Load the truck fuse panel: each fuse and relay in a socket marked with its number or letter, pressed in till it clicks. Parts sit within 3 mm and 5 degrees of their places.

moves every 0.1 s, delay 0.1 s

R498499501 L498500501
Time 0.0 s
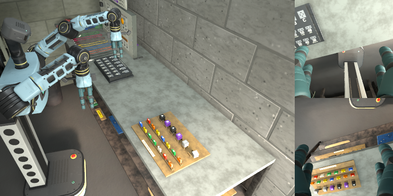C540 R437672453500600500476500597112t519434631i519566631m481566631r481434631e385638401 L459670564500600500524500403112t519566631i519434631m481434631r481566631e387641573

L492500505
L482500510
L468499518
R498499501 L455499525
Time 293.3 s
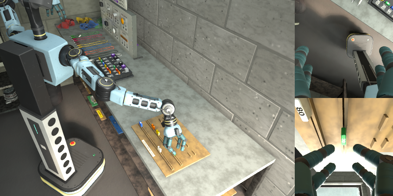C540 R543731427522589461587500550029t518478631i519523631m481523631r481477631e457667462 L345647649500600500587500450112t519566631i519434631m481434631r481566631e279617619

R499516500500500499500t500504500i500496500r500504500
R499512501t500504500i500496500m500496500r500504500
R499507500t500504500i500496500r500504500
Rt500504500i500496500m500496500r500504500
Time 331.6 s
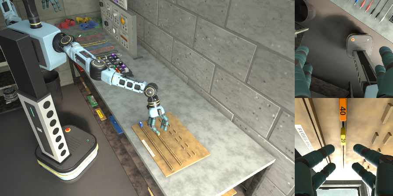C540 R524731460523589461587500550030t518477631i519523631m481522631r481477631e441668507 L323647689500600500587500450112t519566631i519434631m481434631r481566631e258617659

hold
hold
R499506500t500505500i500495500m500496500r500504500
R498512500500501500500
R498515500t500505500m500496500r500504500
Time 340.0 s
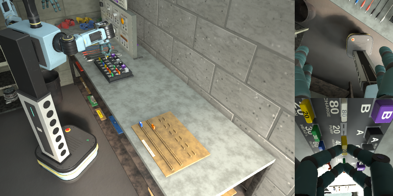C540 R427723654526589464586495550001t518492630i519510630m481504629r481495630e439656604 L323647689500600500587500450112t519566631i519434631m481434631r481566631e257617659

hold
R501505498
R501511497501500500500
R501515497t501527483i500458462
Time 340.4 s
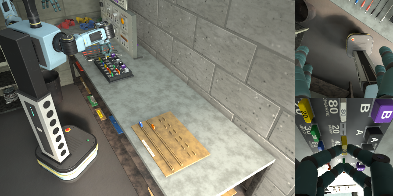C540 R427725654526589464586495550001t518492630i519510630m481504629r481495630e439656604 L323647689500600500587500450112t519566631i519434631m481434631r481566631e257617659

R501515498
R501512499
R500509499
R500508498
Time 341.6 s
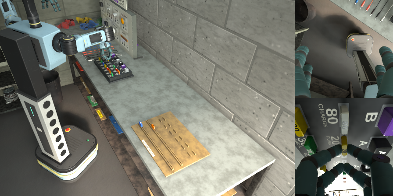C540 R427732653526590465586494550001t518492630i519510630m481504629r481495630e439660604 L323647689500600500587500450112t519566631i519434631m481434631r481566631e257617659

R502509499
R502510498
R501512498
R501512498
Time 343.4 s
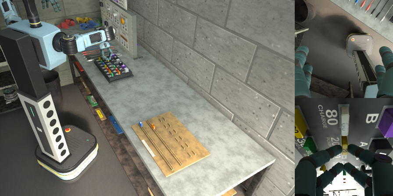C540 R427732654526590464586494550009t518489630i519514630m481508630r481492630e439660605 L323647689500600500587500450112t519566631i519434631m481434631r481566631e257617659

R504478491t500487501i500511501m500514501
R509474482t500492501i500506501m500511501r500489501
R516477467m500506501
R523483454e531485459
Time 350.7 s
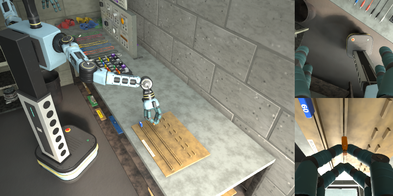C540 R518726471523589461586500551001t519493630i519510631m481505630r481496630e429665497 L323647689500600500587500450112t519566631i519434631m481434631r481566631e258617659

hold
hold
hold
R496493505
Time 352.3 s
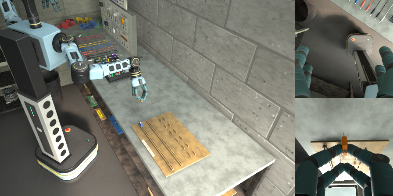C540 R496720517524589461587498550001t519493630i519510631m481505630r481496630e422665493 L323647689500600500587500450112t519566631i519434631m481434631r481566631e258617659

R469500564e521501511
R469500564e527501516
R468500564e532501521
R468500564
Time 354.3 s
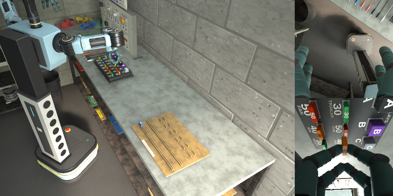C540 R444720623527589462586496551001t519493630i519510631m481505630r481496630e457653578 L323647689500600500587500450112t519566631i519434631m481434631r481566631e257617659

R472502550
R477504541
R482505533
R488506523
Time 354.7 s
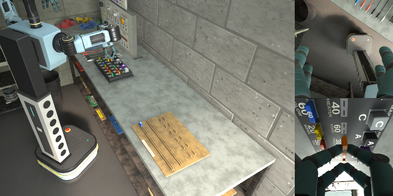C540 R435721639527589463586495551001t519493630i519510631m481505630r481496630e449653593 L323647689500600500587500450112t519566631i519434631m481434631r481566631e257618659

R492507514
R496505506
hold
hold
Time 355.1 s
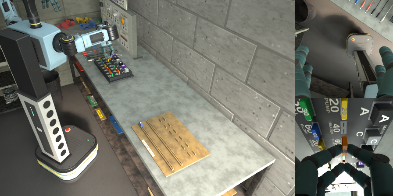C540 R432723644527589463586495551001t519493630i519510631m481505630r481496630e446655596 L323647689500600500587500450112t519566631i519434631m481434631r481566631e257618659

R500500499
hold
hold
hold
Rt500528481i500457462
R501500498
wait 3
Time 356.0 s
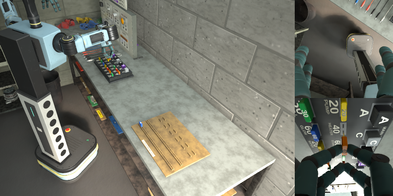C540 R432724644527589464586495551001t519493630i519510631m481505630r481496630e447655596 L323647689500600500587500450112t519566631i519434631m481434631r481566631e257618659

R500505498
R500510498
R500514498
R500515499501499499500
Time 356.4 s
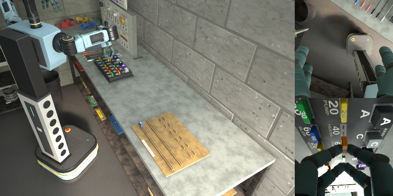C540 R432726644527589464586495551001t519493630i519510631m481505630r481496630e446656596 L323647689500600500587500450112t519566631i519434631m481434631r481566631e257618659

R500512499
R500509499
R500508498
R500508498
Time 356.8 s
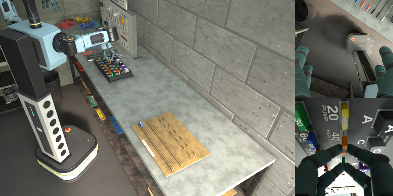C540 R432730644528589464585494552001t519493630i519510631m481505630r481496630e446658597 L323647689500600500587500450112t519566631i519434631m481434631r481566631e257618659

R500508498
R500509498
hold
hold
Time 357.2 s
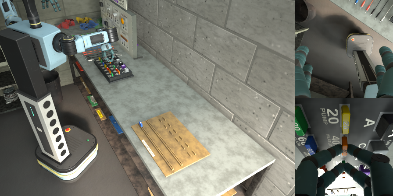C540 R432732644528589465585494552001t519493630i519510631m481505630r481496630e446659597 L323647689500600500587500450112t519566631i519434631m481434631r481566631e257617659

hold
R500502499
hold
hold
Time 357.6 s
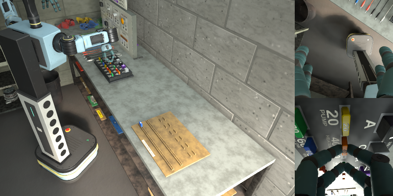C540 R432733644528589465585494552001t519493630i519510631m481505630r481496630e446659597 L323647689500600500587500450112t519566631i519434631m481434631r481566631e257618659

R501504498
R501507498
R501510498
R501513497
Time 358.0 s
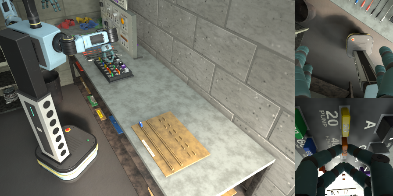C540 R432733644528589465585493551001t518493630i519510630m481505630r481496630e446659597 L322647689500600500587500450112t519566631i519434631m481434631r481566631e257617659

R501513497t500529480i500457464
hold
R501508498498500501500
R501503498
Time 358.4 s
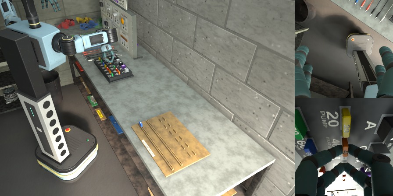C540 R432733644528590466586493551001t518494629i519511630m481505630r481496630e446660597 L322647689500600500587500450112t519566631i519434631m481434631r481566631e258617659

R501500499
R501498499
hold
hold
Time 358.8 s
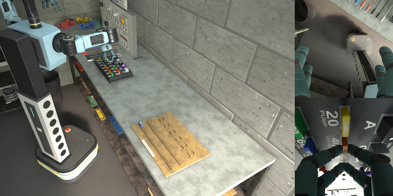C540 R432733644527589464586495551001t518493629i519510630m481505630r481496630e446660597 L323647689500600500587500450112t519566631i519434631m481434631r481566631e258618659

hold
Rt500516492i500475486m500477486r500524485
R500500499t499500500i500499500m500501500r500501500
Rt500498500i500502500m500502500r500498500
R500499498t500496500i500504500m500504500r500496500
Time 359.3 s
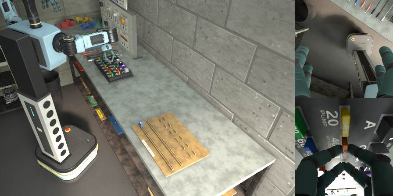C540 R432733644527589464586495551005t518491630i519513631m481508631r481494631e446660597 L323647689500600500587500450112t519566631i519434631m481434631r481566631e257618659

R500493498t500490500i500510500m500511500r500487500
R501486497t501485500i500514499m500513500r500485500e502491499
R504478491t500490501i500508500m500512501e506487492
R509474482i500503500r500493500e512483482
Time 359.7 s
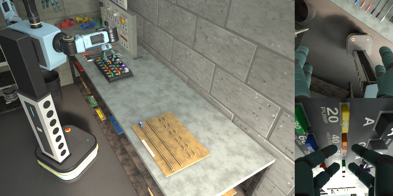C540 R433729644527589464586495552030t518478630i519524631m481519631r481481631e447657596 L323647689500600500587500450112t519566631i519434631m481434631r481566631e257617659

R517477467r500496500
R526482454
R531489444i500499500m500501500
R533495439499501501500
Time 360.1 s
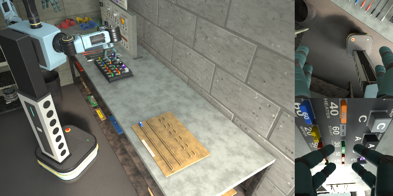C540 R440723631527590465585494552030t518477631i519523631m481522631r481477631e455653582 L323647689500600500587500450112t519566631i519434631m481434631r481566631e257618659

R533499437
R533500437
R532500436e508502431
R531500435e502505430
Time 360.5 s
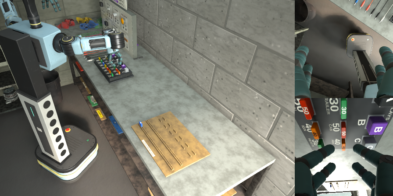C540 R452722610526590464586495551029t518477631i519523631m481523631r481477631e460654559 L323647689500600500587500450112t519566631i519434631m481434631r481566631e258618659

R529500435e495506429
R529500434498500500500
R528500435
R528500434498501501500
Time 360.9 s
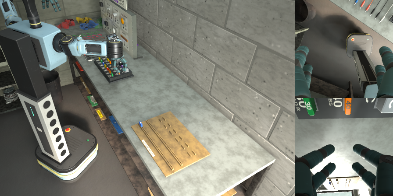C540 R462722589526590464586496551029t518477631i519523631m481523631r481477631e458657535 L323647689500600500587500450112t519566631i519434631m481434631r481566631e257617659

R527500434
R527500433
R526500433
R526500432
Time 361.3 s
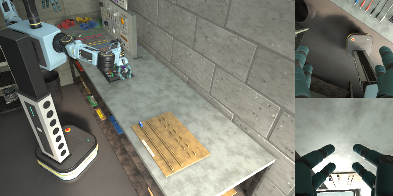C540 R471723567524590463586497550029t518477631i519523631m481523631r481477631e446663513 L323647689500600500587500450112t519566631i519434631m481434631r481566631e258617659

R525500432e454509455
R524500431498500500500e454507461
R523499431e456505468
R523499431e458502473
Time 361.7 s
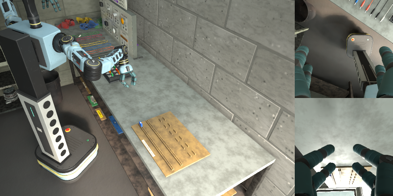C540 R480723545524590463586498550029t518477631i519523631m481523631r481477631e431665498 L323647689500600500587500450112t519566631i519434631m481434631r481566631e258617659

R522500431e461501478
R521499431
R520500430
R520499429498500500500
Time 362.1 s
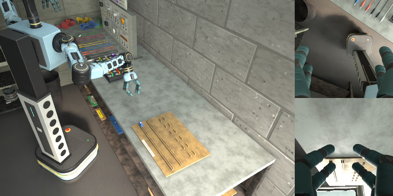C540 R488723523524590463586498550029t518477631i519523631m481523631r481477631e419665492 L323647689500600500587500450112t519566631i519434631m481434631r481566631e258617659

R519499429e479498492
R518499430e483498494
R517500430e487501496
R516501431
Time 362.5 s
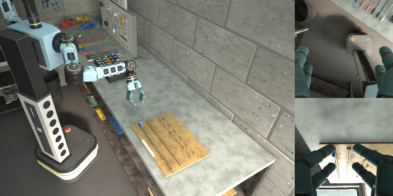C540 R494723500523590462586499550029t518477631i519523631m481523631r481477631e413665489 L323647689500600500587500450112t519566631i519434631m481434631r481566631e258617659

R514504437499500500500
R512507444
R509512455
R507516466
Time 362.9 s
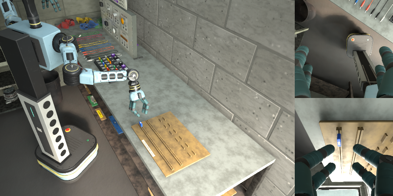C540 R499725481523590462586500550029t518477631i519523631m481523631r481477631e412665489 L323647689500600500587500450112t519566631i519434631m481434631r481566631e258617659

R504517479
R502514489
R500509495
hold
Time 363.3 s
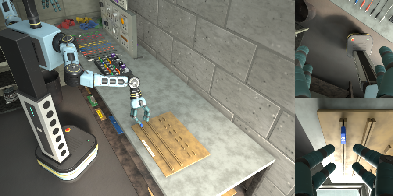C540 R500731476523589461586500550029t518477631i519523631m481523631r481477631e413666489 L323647689500600500587500450112t519566631i519434631m481434631r481566631e258617659

hold
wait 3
R499499501
R498499501
hold
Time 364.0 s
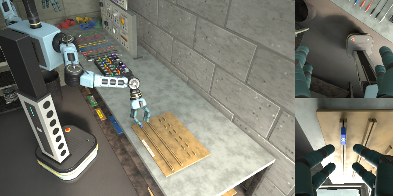C540 R500731476523589461586500550029t518477631i519523631m481523631r481477631e413666489 L323647689500600500587500450112t519566631i519434631m481434631r481566631e258617659

hold
hold
R499506500499501500500t500505500i500496500m500495500r500505500
R499513499e503508502
R499515500t500505500i500496500m500495500
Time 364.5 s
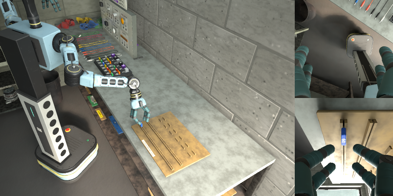C540 R500732476523589460587500550025t518480631i519521631m481521631r481479631e413667490 L323647689500600500587500450112t519566631i519434631m481434631r481566631e258617659

R499513500t500505500i500496500m500494500r500505500
R499508500t500505500i500496500m500495500r500505500
Rt500505500i500496500m500495500
Rt500505500i500496500m500494500r500505500
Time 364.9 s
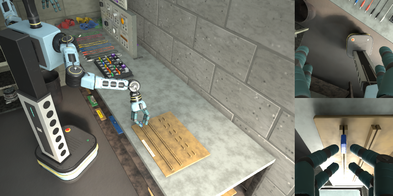C540 R500736476522589460587500550014t518486631i519517631m481515631r481485631e414668490 L323647689500600500587500450112t519566631i519434631m481434631r481566631e258617659

Rt501505500i500496500m500495500r500505500
Rt501505500i500496500m500494500
Rt500505500i500496500m500494500r500505500
Rt500499500i500501500m500495500r500505500
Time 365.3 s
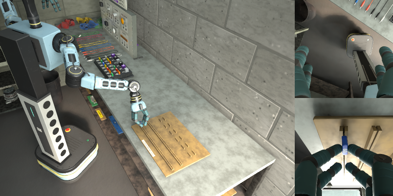C540 R500737476522589460587500550006t519491631i519513631m481508631r481490631e414668490 L323647689500600500587500450112t519566631i519434631m481434631r481566631e258617659

R499498500t500499500r500505500
R499494500t500502499i500498499m500498499r500501500
R499489500t500515493i500479491m500481489r500518490
R499481500t500526485i500463477m500465474r500533476
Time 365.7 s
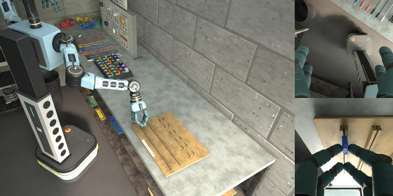C540 R500736476522589460587500550006t519491631i519514631m481506632r481492631e413668490 L323647689500600500587500450112t519566631i519434631m481434631r481566631e258617659

R499475500t500531477i500456463m500458460r500541462
R499474500t500530478i500457464m500459461r500540463
R499477500m500460462
R499485499t500529480r500540464
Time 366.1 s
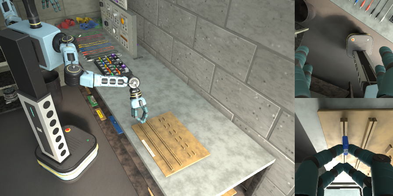C540 R500728476523589460587500550001t519494630i519512631m481503630r481494630e412665489 L323647689500600500587500450112t519566631i519434631m481434631r481566631e258617659

hold
hold
R499499500
hold
hold
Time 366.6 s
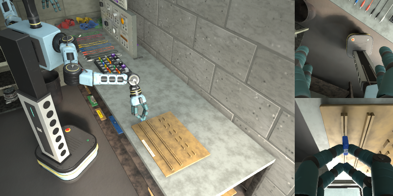C540 R500725476522589460587500550001t519494630i519512631m481503630r481494630e412664489 L323647689500600500587500450112t519566631i519434631m481434631r481566631e258617659

R498493506
R496487514
R493485528
R491486541501500499500e497499499
R487491553e500500500
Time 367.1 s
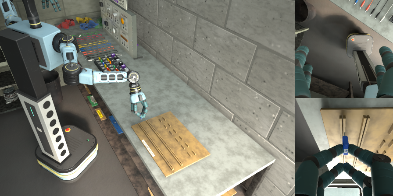C540 R499722481523589460587500550001t519494630i519512631m481503630r481494630e411663489 L323647689500600500587500450112t519566631i519434631m481434631r481566631e258617659

R485495562e503502501
R483497567e509503503
R482499569
R481500569501500500500i500456463
